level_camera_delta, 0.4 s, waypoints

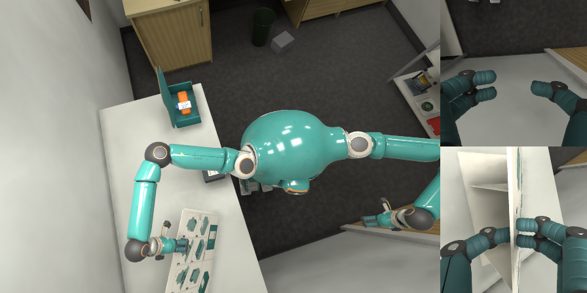R -167 910 -126, 40 92 -5, 91 -40 -12, 0, tips 0 -7 128, 12 10 130, -12 9 130. L 654 977 -41, 1 100 -4, 99 0 17, 40, tips 0 29 129, 12 -28 131, -12 -28 131. Base. Camera 1145, -1 96 29, 100 1 0

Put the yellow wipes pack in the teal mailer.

R502500508500498500500t500503498i500496499m500497498 L500500500500500500499t500500500i500499499m500500500 B500500500
